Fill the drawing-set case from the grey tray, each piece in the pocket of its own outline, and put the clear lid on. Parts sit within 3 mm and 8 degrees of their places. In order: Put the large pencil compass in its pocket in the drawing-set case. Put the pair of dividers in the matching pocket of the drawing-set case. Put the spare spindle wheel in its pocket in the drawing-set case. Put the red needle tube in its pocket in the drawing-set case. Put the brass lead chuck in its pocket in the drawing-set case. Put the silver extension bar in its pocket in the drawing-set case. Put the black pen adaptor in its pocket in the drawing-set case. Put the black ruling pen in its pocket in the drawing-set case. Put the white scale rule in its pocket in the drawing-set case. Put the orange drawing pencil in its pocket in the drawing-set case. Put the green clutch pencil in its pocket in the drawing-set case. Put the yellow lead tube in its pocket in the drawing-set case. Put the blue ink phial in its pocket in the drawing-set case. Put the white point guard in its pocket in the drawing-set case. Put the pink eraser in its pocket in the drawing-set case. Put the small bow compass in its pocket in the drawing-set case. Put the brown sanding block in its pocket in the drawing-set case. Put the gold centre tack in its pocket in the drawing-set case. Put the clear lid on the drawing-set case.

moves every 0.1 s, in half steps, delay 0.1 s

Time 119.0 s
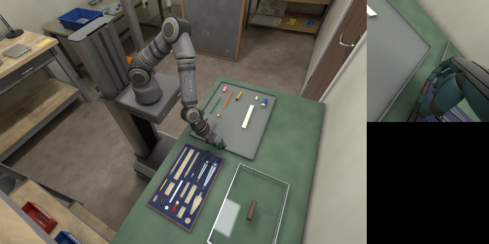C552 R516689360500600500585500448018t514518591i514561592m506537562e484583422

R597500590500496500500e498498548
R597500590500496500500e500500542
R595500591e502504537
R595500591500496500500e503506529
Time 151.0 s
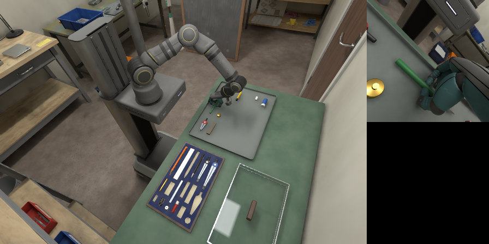C552 R523700430499600499415500553001t514528591i515547592m506536562e494606450

Rt501504498i501496498
Ri500496499m500500497
hold
Ri500497499m500500497
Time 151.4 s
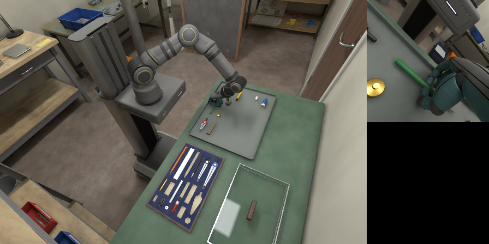C552 R523700430499600499415500553000t515529590i516547591m506537559e494606450

hold
hold
R499492497503500499500m500501498
R499482497
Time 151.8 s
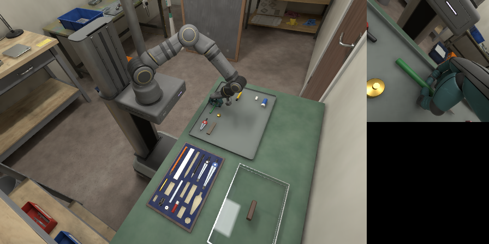C552 R523700430499600499415500553000t515529590i515547592m506537556e494606450

R497470490503506499500
R493460483501516498500
R487454466500534500500
R478454450500550500500
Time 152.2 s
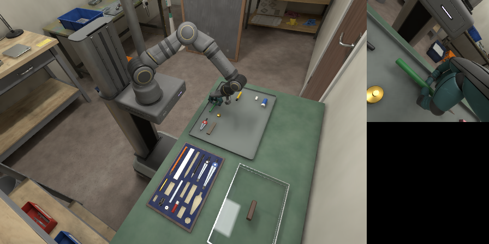C552 R523695429500600500418500558001t515529590i515547592m506538554e493603449

R472466435502562501500e496470464
R470480430502568501500
R471492428500572500500
R471496426500574500500
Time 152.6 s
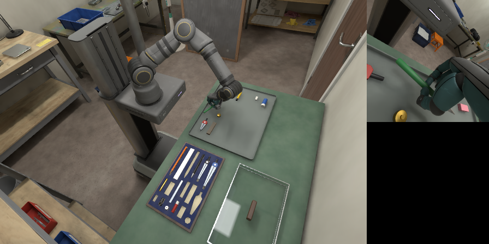C552 R518689418500600501444500583001t515529590i515547592m506538554e492597444

R471498426500574500500
R469498425500572500500
R469500427500572500500
R469500427500572500500
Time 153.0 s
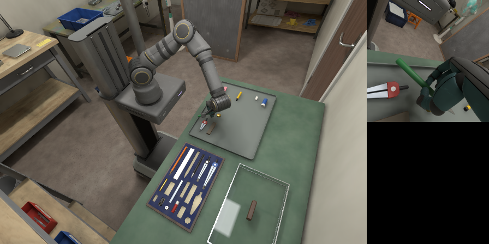C552 R513689406501600500484500599001t515529590i515547592m506538554e492594436

R471500428500572500500e500498458
R471498428500572500500e500498460
R471498428500572500500
R471498428500572500500
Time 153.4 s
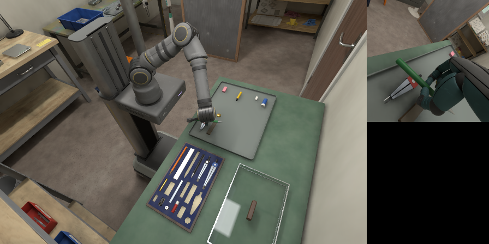C552 R508689394501600500527500596001t515529590i515547592m506538554e492594428

R471500428500574500500
R471500428500574500500
R471500428500574500500
R471500428500572500500e495500466
